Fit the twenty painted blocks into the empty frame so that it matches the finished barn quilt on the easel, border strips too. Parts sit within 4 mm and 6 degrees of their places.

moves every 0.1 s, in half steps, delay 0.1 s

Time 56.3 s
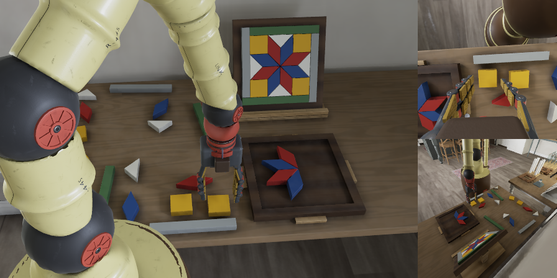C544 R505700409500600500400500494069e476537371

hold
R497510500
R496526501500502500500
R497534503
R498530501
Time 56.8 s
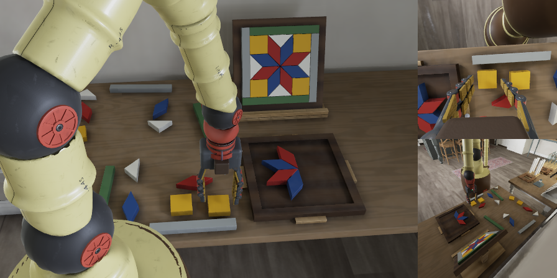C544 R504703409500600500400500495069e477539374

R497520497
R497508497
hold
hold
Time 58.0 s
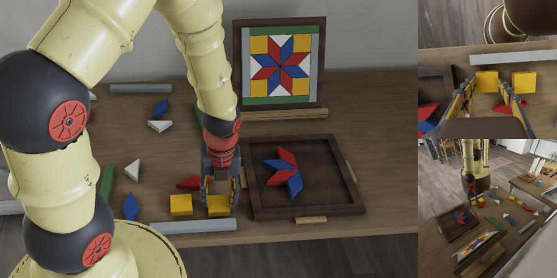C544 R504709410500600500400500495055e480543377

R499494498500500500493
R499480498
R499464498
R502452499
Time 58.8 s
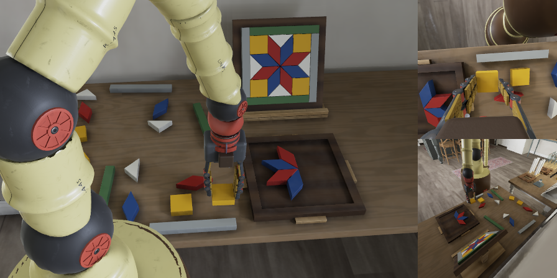C544 R507698410500600500400500495054e476536370

R578494517
R585500516500500500500
R587502515
R584504515500498497500
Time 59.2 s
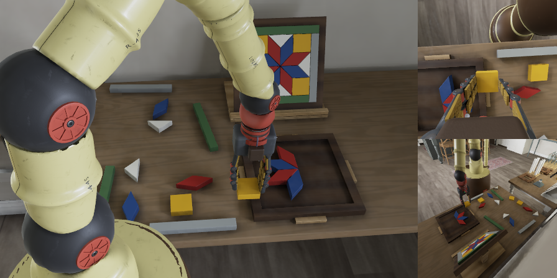C544 R525696415499600500400499494054e484539372

R575506514
R561504512
R546504509502498499500
R527500504
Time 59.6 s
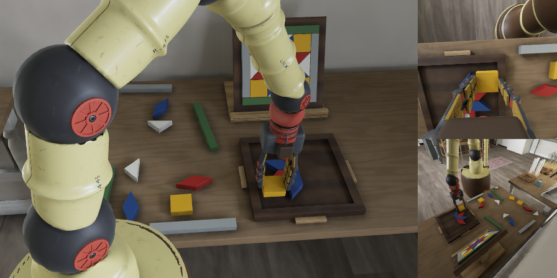C544 R541698418499600500400499493054e494544375

R511498501
R502496499
hold
hold
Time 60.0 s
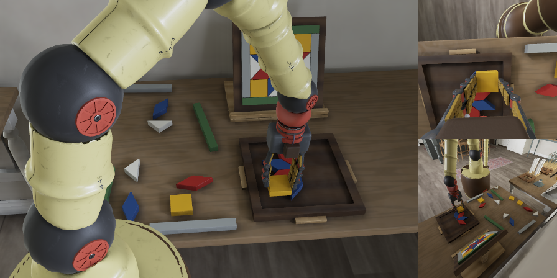C544 R543699418500600500400500492054e496546376

hold
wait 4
R500502497
R502508499
R502512499
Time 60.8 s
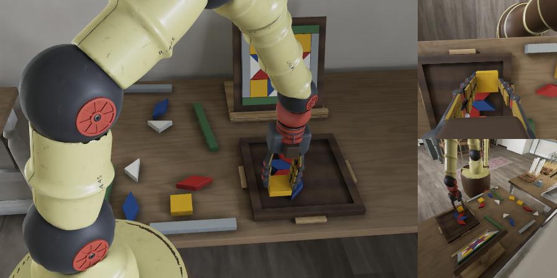C544 R544699418500600500400500492054e496546376

R500514500
R499514498
R499510498
R500504500
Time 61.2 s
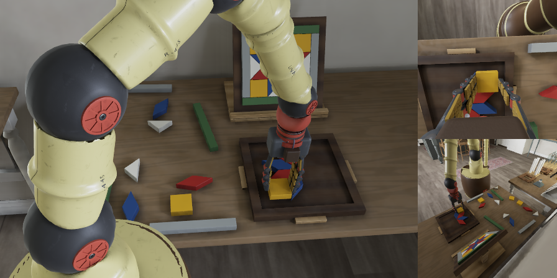C544 R544703419500600500400500492054e498548377

R500500503
hold
R499498498499500498510
R499498498500500500506
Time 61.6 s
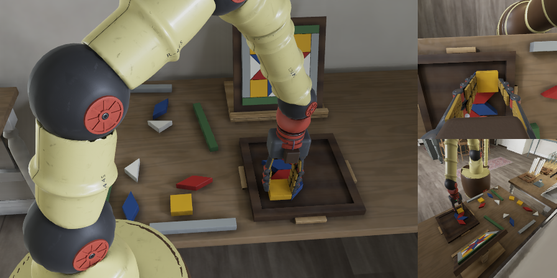C544 R544704419500600500400500492054e498549378

hold
hold
hold
hold
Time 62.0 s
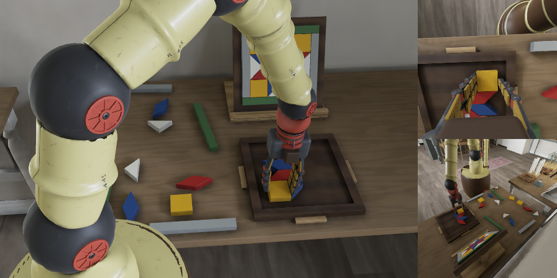C544 R544704419500600500400500492057e499549378

hold
hold
R497490497
R495482497
R485474497
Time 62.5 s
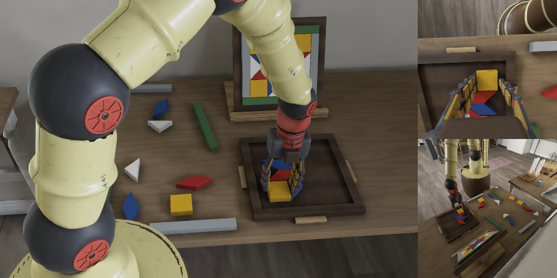C544 R544703419500600500400500492061e498549378

R469474494500500500509
R444478491
R419484486
R402490484
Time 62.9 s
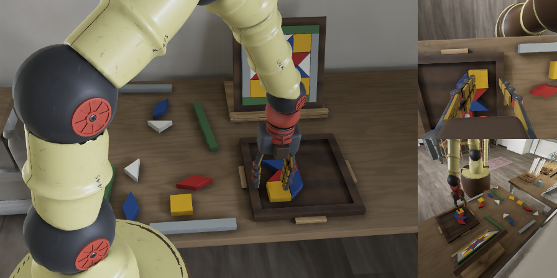C544 R535699418500600500400500492062e493545376

R397494483500498500500
R394498483
R395498485
R394500483
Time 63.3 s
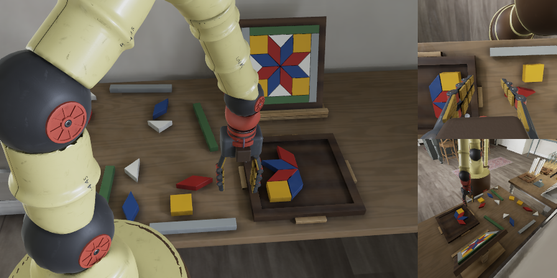C544 R513698415501600500400501491070e481539373

R394502483
R397504483
R403504485500498503500
R420504487e469492507
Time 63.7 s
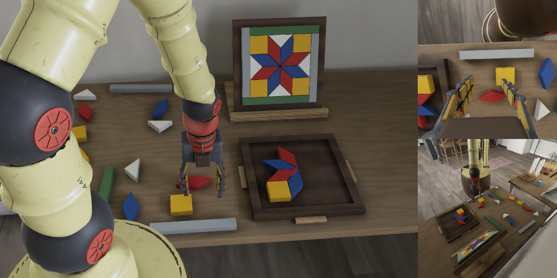C544 R494699412501600500400501492070e470536372

R441502491e479496506
R465500495501500502500
R483500495
hold
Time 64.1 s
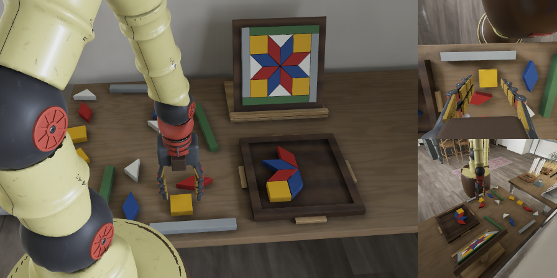C544 R480700410501600500400501490070e464535372

hold
R500498500
hold
hold
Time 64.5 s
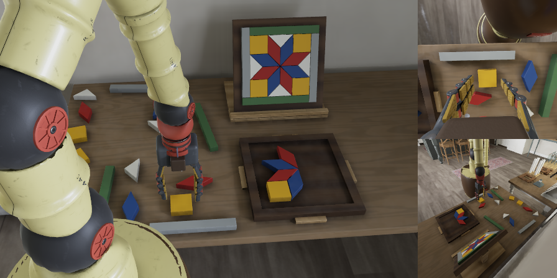C544 R480700410500600500400500491070e464535372

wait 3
R502498499
hold
R500498497
hold
hold
R499510498
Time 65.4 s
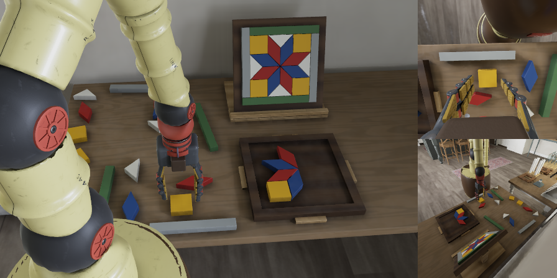C544 R480701410500600500400500491070e464535372

R498526501
R498534501
R500530500
R500518497
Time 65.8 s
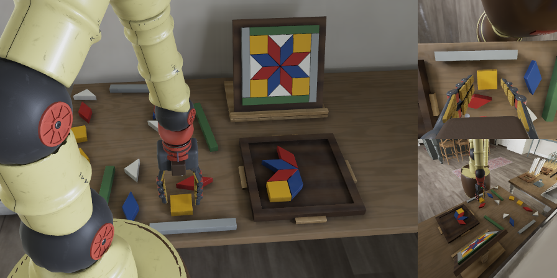C544 R480704410500600500400500491070e466538376

R500506497
hold
hold
R499498498500500500479
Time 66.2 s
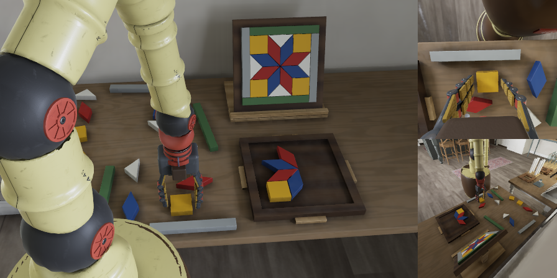C544 R480708410500600500400500491070e467540379

hold
hold
hold
hold
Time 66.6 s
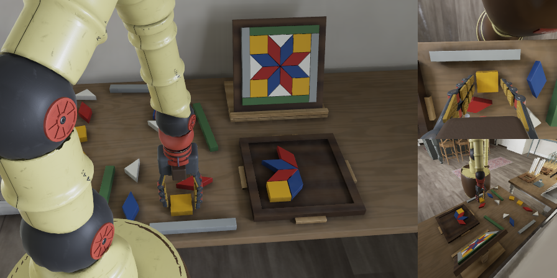C544 R480709410500600500400500491065e467540379

hold
hold
hold
R499494498500500500493
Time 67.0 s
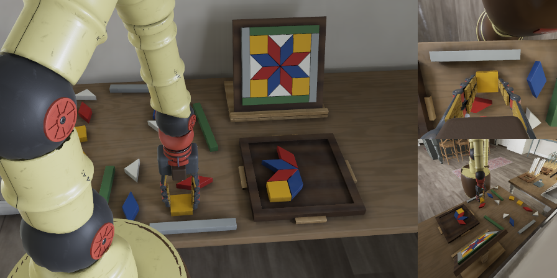C544 R480709410500600500400500491055e467540379

R499482498
R502466499
R503452500
R508448504
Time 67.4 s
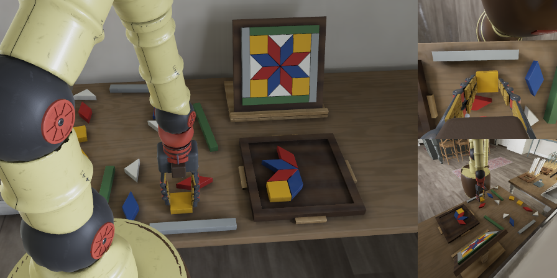C544 R480705410500600500400500491054e465538376

R523456515
R540468527500500500504
R560482542
R573492549
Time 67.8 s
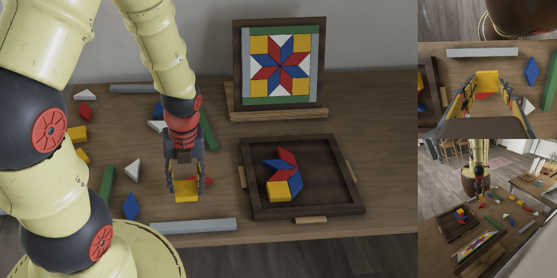C544 R483697413500600500400500491054e465533371

R580498554500502500500
R580498554
R578496552
R578494552
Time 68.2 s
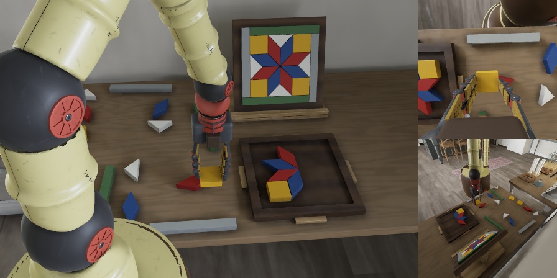C544 R499696424499600499400499491054e474538378

R577496554
R578498555
R578500555
R577504554
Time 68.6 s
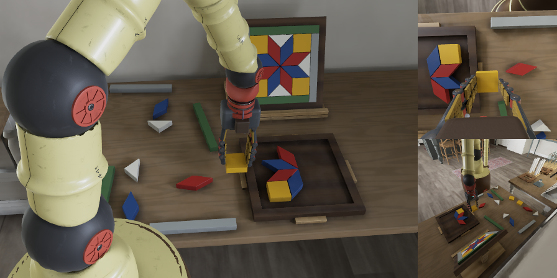C544 R516696436499600499400499491054e483543385

R574504551500502497500
R569504547
R557504539
R541504529503500497500
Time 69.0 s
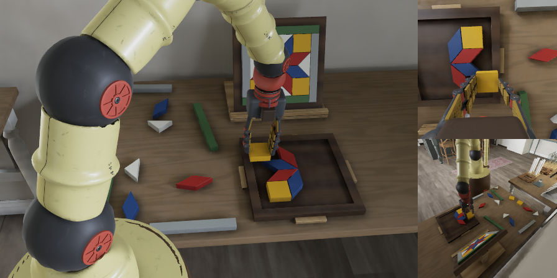C544 R535698449499600499400499492054e492551392

R524500517
R511496507
hold
R499496498
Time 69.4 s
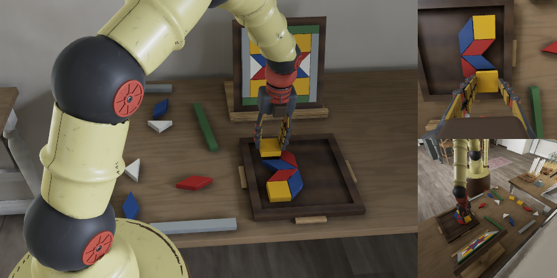C544 R541699454500600500400500492054e495555394

hold
hold
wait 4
R496494498
hold
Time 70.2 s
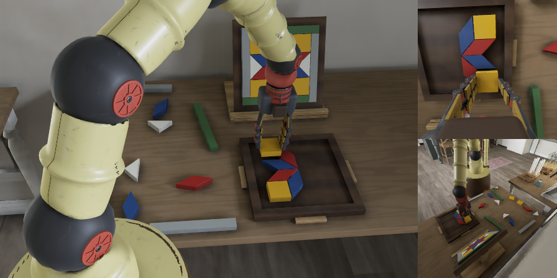C544 R541699454500600500400500492054e495555394

hold
hold
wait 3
R497500497
R499506496
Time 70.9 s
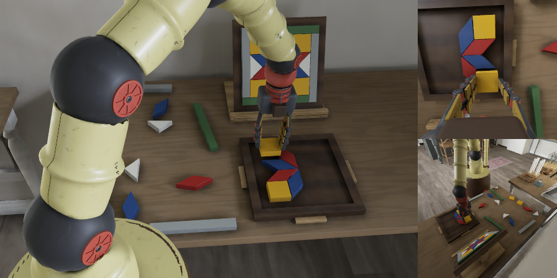C544 R541699454500600500400500492054e495555394

R499514496
R497516497
R497514497
R499510498500500500500
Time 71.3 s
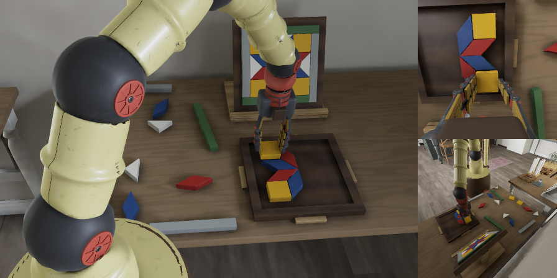C544 R541701453500600500400500492054e496557395

R502504496
R502500496
R502498496
R499498496500500500510
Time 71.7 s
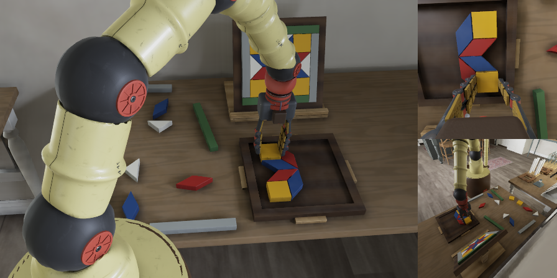C544 R542704453500600500400500492054e497558396

R497498497500500500506
hold
R499496498
hold
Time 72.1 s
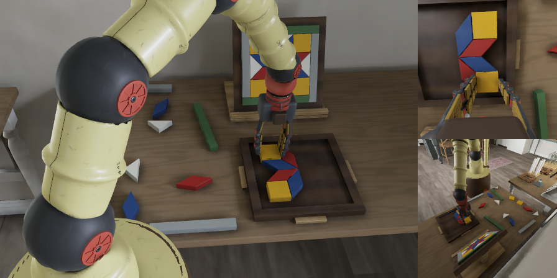C544 R542704453500600500400500493054e497558396

hold
hold
hold
R499488498
R494482499
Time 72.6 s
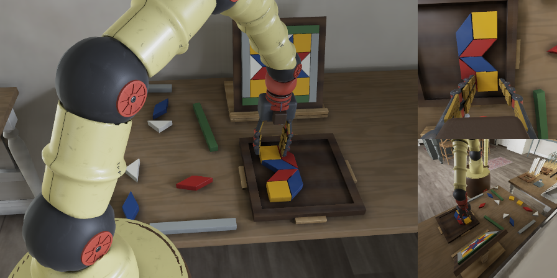C544 R542704453500600500400500492061e497558396

R484474503
R468474508500496500492
R443476518500492500500
R419484524500488500500
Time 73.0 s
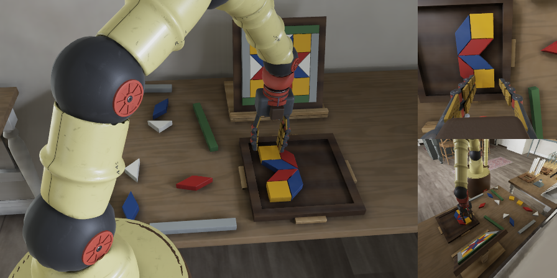C544 R540701454500600500400500492061e494555395

R403490529500486500500
R395494533501484502500
R394496534501486502500
R394496534500486503500
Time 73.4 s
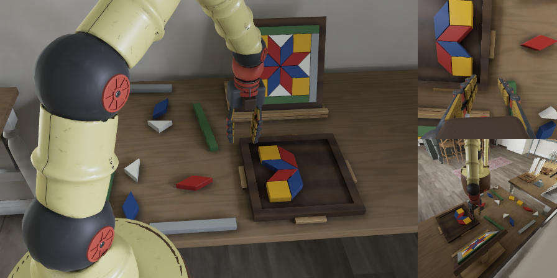C544 R519698461501600500402501481053e484552398

R394496534500486503500
R394498534501486502500
R392498535501486502500
R392496535501484502500
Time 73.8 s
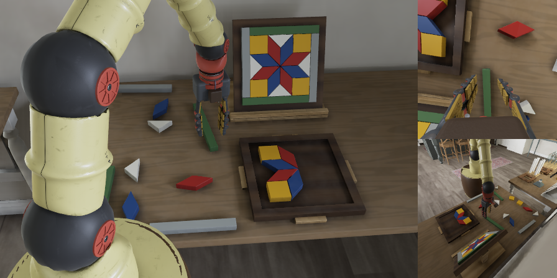C544 R499698467500600499404500473053e472551402

R394496534501484502500
R394496534501486502500
R394496534501486502500
R392496535500486503500
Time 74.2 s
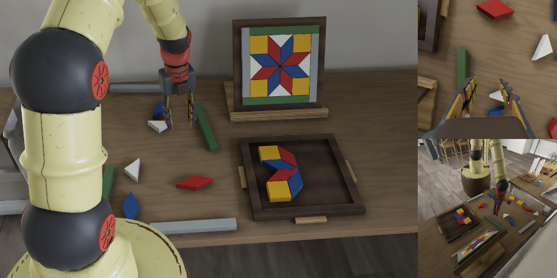C544 R476698475501600500408501462053e460551406

R394496534500486503500
R395496536501486502500
R395498536501486502500
R394498534501484502500
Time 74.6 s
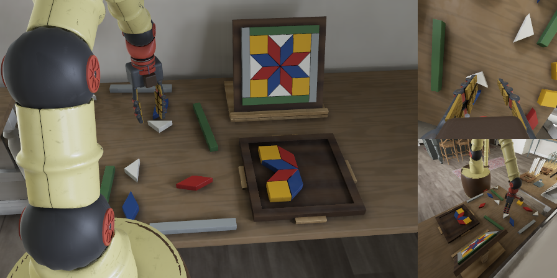C544 R453698483500600500412500452053e449554410

R395498536501484502500
R396496537501486502500
R397498534500486503500
R398500533501486502500
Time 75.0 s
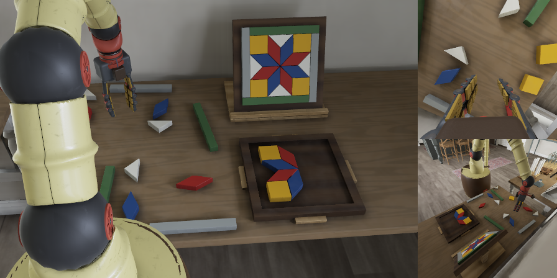C544 R427698492501600500419501442053e437558414

R401502534501486502500
R406502530501486502500
R423502526501488502500
R445500518501490502500
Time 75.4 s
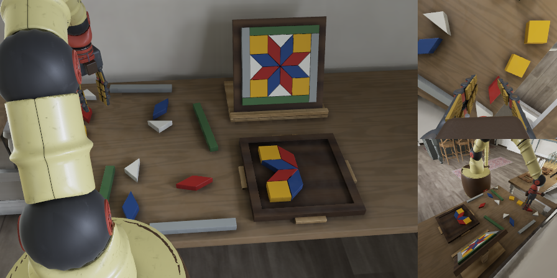C544 R408699499501600499425500434053e426565419

R470500511
R487498503500496503500
R497496500
R502496499501500502500
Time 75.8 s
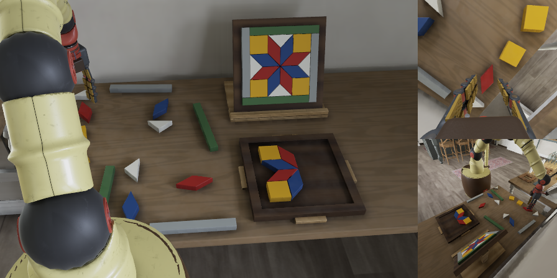C544 R397700503501600499429500429053e421568421

hold
hold
R502496499
hold
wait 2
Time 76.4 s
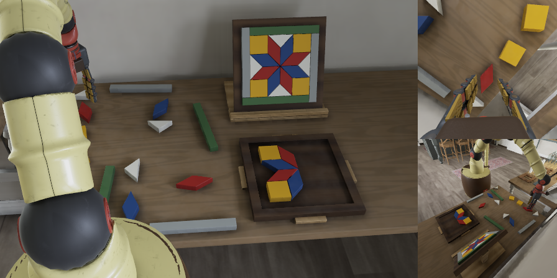C544 R397700503500600500429500429053e421568421

hold
hold
R506496498
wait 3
R501512502
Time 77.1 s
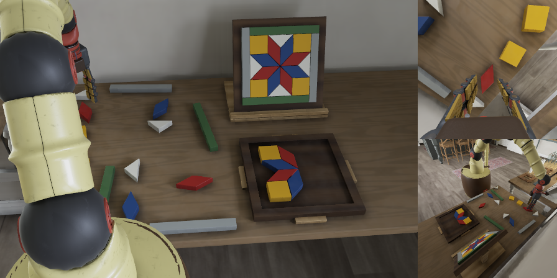C544 R397700503500600500429500429053e422568421

R501528504
R500538503
R500534500
R502522499
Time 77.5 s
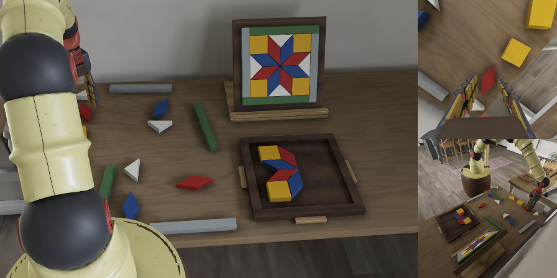C544 R397706504500600499429500429053e421572423

R503508497
R502498499
hold
R502496499500500500479
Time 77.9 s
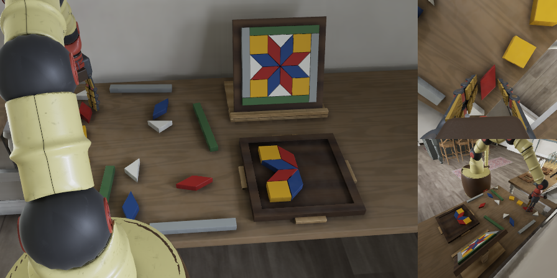C544 R397710504500600500429500429053e421574424

hold
hold
hold
hold
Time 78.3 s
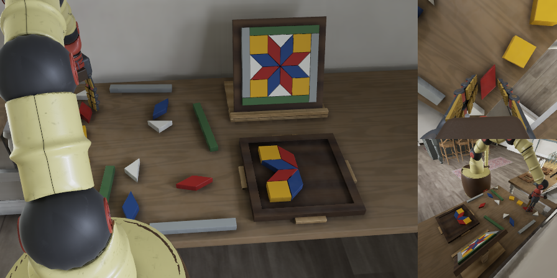C544 R397710504500600500429500429052e421574424

hold
hold
hold
R502494499501500502493
